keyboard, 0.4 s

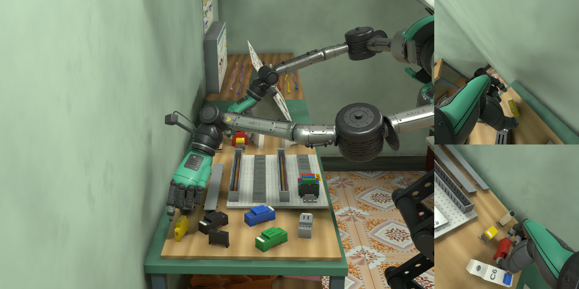R 47 616 1591, -1 100 0, -98 -1 -21, 31, tips 15 15 124, 16 78 125, 7 44 71, -10 40 63, -21 40 57. L -113 575 1039, -20 98 8, 36 0 93, 43, tips 15 -7 124, 15 -87 126, 6 -43 75, -10 -40 66, -22 -39 60. Base. Camera 664, -2 38 93, 100 5 0

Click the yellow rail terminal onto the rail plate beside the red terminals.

R> d9 r49 s19 e1 x15 thumb 1 2 -1 index 1 -3 0 middle 0 0 -4 ring 0 0 -5 little 0 1 -2
